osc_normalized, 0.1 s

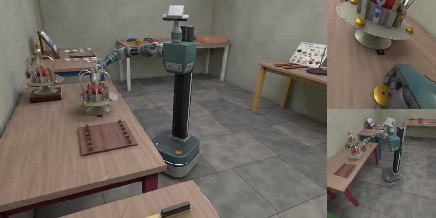R 496 -360 727, -11 27 -96, 95 30 -2, 28, tips 16 18 107, 16 76 107, 6 44 74, -10 40 66, -22 39 60. Base. Camera 1491 823 1308, -77 -49 -40, -55 84 3

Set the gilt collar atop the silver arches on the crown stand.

[0.000, 0.000, 0.000, 0.000, 0.000, 0.000, 0.57, 0.000, 0.000, 0.000, 0.000, 0.000, 0.000, 0.000, 0.000, 0.000, 0.000, 0.000, 0.000, 0.000, 0.000, 0.000, 0.000, 0.000, 0.000]
